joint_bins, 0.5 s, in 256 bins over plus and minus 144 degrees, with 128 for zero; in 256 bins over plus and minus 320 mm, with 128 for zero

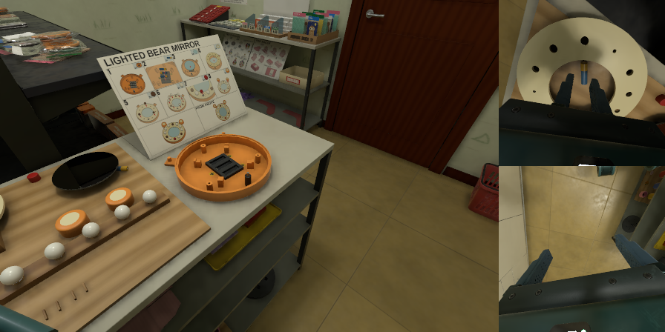R joints -9 116 23 120 -62 87 -143, 342 -339 207, 0 0 -100, 0 100 0, 110. L joints 95 102 -94 53 -92 90 -147, 190 777 72, 0 1 -100, 99 -13 0, 28. Torso joints 309. Base. Head 17 39. Camera 112 25 448, 74 23 -63, 30 -96 0

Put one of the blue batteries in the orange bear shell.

128 128 128 128 128 128 128 255 128 128 128 128 128 128 128 66 128 141 123 131 128 128
